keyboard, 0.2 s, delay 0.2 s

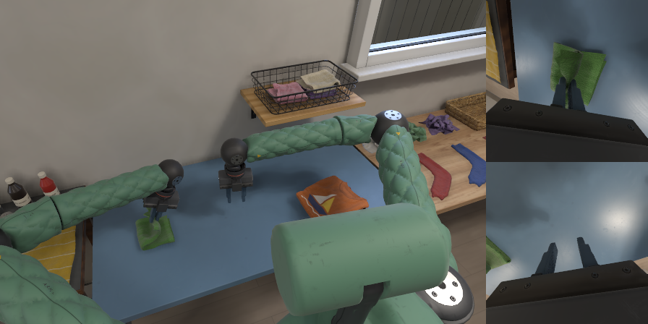R -33 816 785, 0 100 0, 99 0 12, 39. L -321 859 731, -39 91 -13, 87 41 28, 7. Base. Camera 1714, -1 64 77, 100 1 0

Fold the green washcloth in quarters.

L> d5 f10 w2 k1 j2 x3
